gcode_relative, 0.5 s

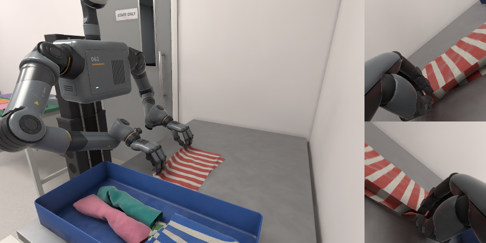R 414 -59 831, 39 1 -92, 92 1 39, 2, tips 18 41 121, 25 59 124, 6 60 124, -14 59 121. L 412 161 831, 39 0 -92, -92 -1 -39, 0, tips 17 -43 121, 24 -57 124, 6 -57 124, -13 -56 121. Base. Camera 834 -623 1260, -46 83 -32, 87 49 0

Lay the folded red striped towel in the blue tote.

T1 G91 G1 X-4.4 Y0.3 Z-0.5 A-0.1 B2.1 C-0.1 S25.4
T1 M100 (thumb) 0.0 -10.7 1.3
T1 M100 (index) 0.8 7.7 0.9
T1 M100 (middle) 0.0 7.2 0.9
T1 M100 (ring) -0.3 7.4 -0.1
T2 G91 G1 X-5.0 Y0.0 Z0.3 A0.0 B2.1 C0.0 S20.8
T2 M100 (thumb) -0.4 12.1 1.9
T2 M100 (index) 1.2 -9.3 1.2
T2 M100 (middle) 0.0 -8.3 0.9
T2 M100 (ring) -0.4 -8.2 -0.1
